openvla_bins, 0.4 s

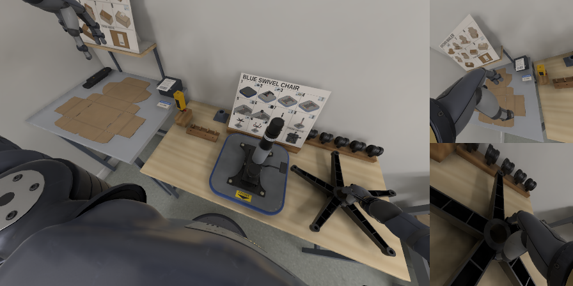R 599 254 671, -1 55 84, 63 -65 43, 71, tips 15 5 125, 21 89 128, 8 92 125, -10 40 61, -21 39 55. L -358 -287 424, 0 55 84, 7 83 -55, 78, tips 15 0 124, 24 -93 126, 6 -93 125, -10 -40 66, -21 -39 59. Base. Head 21 57. Camera 729, 0 -55 -84

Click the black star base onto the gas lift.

128 125 125 128 128 128 148 128 128 128 128 128 128 128 128 128 128 129 125 127 129 126 128 128 128 128 128 128 207 128 128 128 128 128 128 128 128 128 128 128 128 128 128 128 128 128 128 128 128
